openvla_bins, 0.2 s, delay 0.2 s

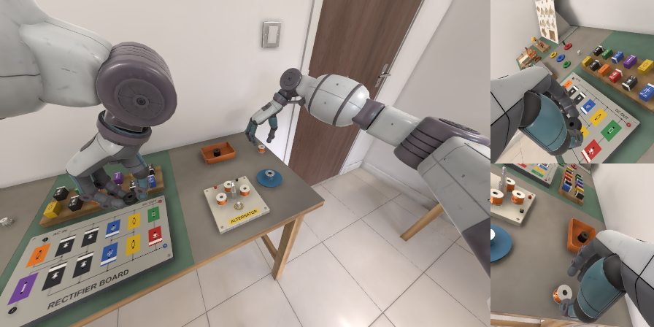R 74 -104 726, 1 78 62, -98 12 -13, 43, tips 21 26 153, 30 90 154, 5 90 154. L -253 68 356, 0 77 63, 99 -11 13, 20, tips 22 -35 153, 30 -77 154, 6 -75 154. Base. Head -20 39. Camera 433, 0 -78 -63

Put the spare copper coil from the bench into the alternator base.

128 134 133 128 128 128 93 128 128 128 128 128 128 128 128 128 128 128 128 128 128 128 12 128 128 128 128 128 128 128 128 128 128 128 128 128 128
